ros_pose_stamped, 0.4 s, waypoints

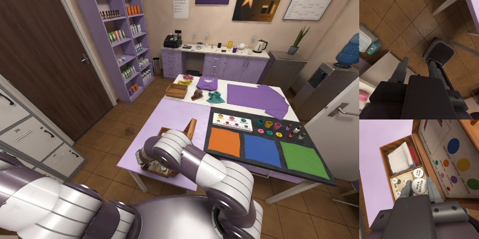R 419 69 990, 54 -33 -77, -52 -85 1, 39. L 160 454 998, -1 0 -100, 31 -95 0, 56. Base. Camera 22 -2 1669, 70 -5 -71, -6 -100 0
right_pose: {position: {x: 0.4192, y: 0.0687, z: 0.9903}, orientation: {x: 0.907, y: -0.253, z: 0.324, w: 0.094}}
right_gripper: {position: 0.0390}
left_pose: {position: {x: 0.1598, y: 0.4540, z: 0.9985}, orientation: {x: 0.988, y: 0.157, z: -0.003, w: 0.001}}
left_gripper: {position: 0.0561}
base: {forward: 0.0000, left: 0.0000, turn_left: 0.000}

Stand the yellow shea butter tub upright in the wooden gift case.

right_pose: {position: {x: 0.4180, y: 0.0653, z: 0.9264}, orientation: {x: 0.875, y: -0.306, z: 0.353, w: 0.123}}
right_gripper: {position: 0.0324}
left_pose: {position: {x: 0.1598, y: 0.4541, z: 0.9983}, orientation: {x: 0.988, y: 0.157, z: -0.003, w: 0.002}}
